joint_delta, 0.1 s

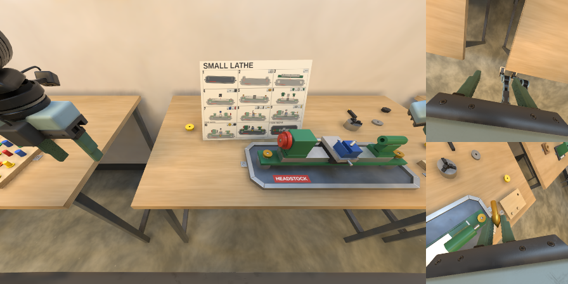R joints 139 75 -103 98 55 -102 33, 495 -611 182, 14 -64 -76, -34 -75 57, 17. L joints 139 65 -90 123 108 -101 -120, 397 298 192, 1 0 -100, 1 -100 0, 69. Torso joints 397. Base. Head 0 46. Camera 198 0 441, 69 0 -72, 0 -100 0

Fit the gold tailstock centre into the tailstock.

R484465519513533455708483 L499500500500499501500500
